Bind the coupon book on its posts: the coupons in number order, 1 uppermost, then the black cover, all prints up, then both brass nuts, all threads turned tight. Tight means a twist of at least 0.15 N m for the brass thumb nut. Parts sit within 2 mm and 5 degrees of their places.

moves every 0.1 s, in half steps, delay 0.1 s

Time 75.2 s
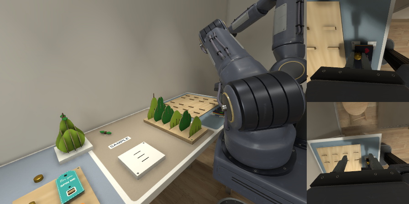C519 R619536479500600500567500426067e637448409 L602581444500600500552500415021e559487389

L501502496500610500500
L501502496500610500500
L500502496500614500500
L500502496500612500500e474524511
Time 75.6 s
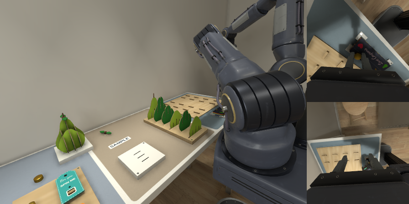C519 R619536479500600500567500426067e637448409 L603581444499600500471500404021e555491390

L500502496498610499500
L500502496498610499500
L499502497500614500511
L499502497500610500500
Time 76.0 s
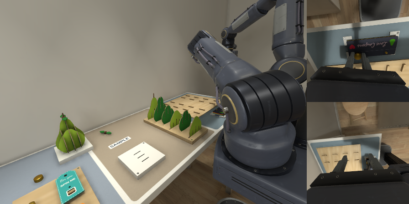C519 R619536480500600500567500426067e637448409 L602581444500600500410500457021e550495392

L499502497500604500500
L499502497500566500500
hold
L500498496500504500500
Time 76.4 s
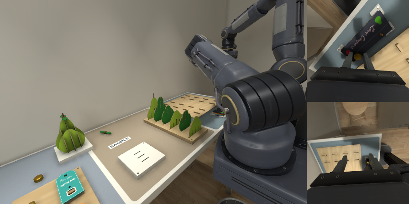C519 R619537480500600500567500426067e637448409 L602581444500600500401500515032e547498393

hold
hold
hold
L501498498500454500500
L501498498500406500500e510492497
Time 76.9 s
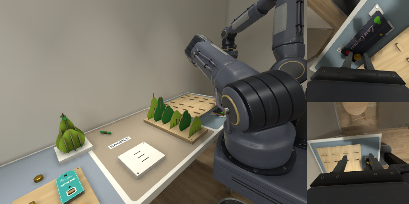C519 R619536480500600500567500426067e637448409 L602581444500600500401500511032e548497393

L501498498500392500500
L498498499500390500500
L498496499502390501500
L501498498502392501500
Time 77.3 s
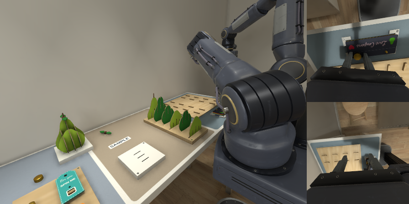C519 R619536480500600500567500426067e637448409 L602581444500600500418500442032e550495392

L501500496500390500500
L501498498500390500500
L498496499500390500500
L499498497500390500500
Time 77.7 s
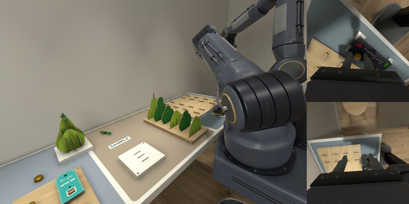C519 R619536480500600500567500426067e637448409 L602581444500600500486500401032e554491390

L501498498500392500500e518488492
L501498496500388500500
L499498497502388501500
L499498497502390501500
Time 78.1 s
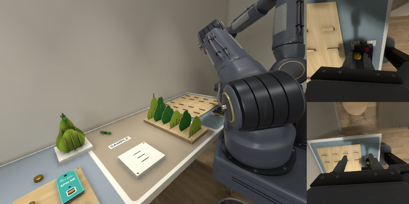C519 R619536480500600500567500426067e637448409 L602581444500600500565500424032e559487389

L501498498500390500500
L501498498501390498500
L499498497500390500500
L499498497500390500500
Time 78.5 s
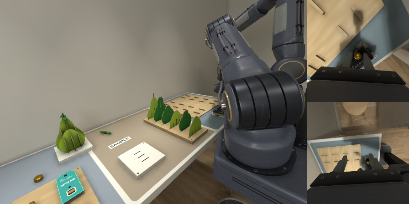C519 R619536480500600500567500426067e637448409 L602581444500600500600500506032e567483385

L501498498500390500500
L501498496500390500500
L499500497500390500500e525496490
L499500497502390501500
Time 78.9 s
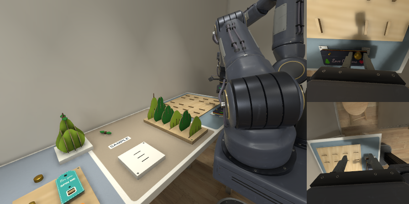C519 R619536480500600500567500426067e637448409 L602581444500600500570500571032e572482384

L499500497502392501500
L501498496500392500478
L501498498500388500500
L500498500500398500500
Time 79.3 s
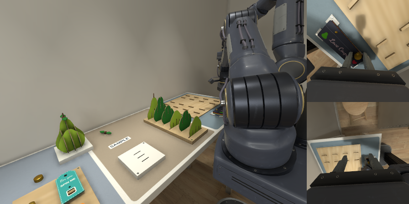C519 R619536479500600500567500426067e637448409 L602581444500600500494500600032e579482381

L499498497500436500500
L500498496502486501500
L499498497502544501500
L499500497500588500500
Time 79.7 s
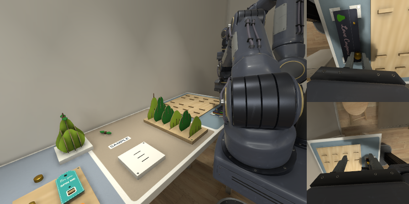C519 R619536480500600500567500426067e637448409 L602581444500600500449500586022e583482379

L499500497500606500500
L499500497500610500500
L499500497500608500500
L499500497500612500500
